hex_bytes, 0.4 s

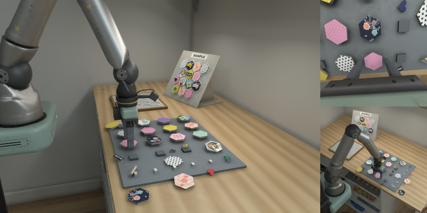R -104 375 774, 0 100 0, 28 0 -96, 62. Camera 1230, 0 32 95, 100 0 0

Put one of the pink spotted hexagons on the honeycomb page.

8028008358008008006F6
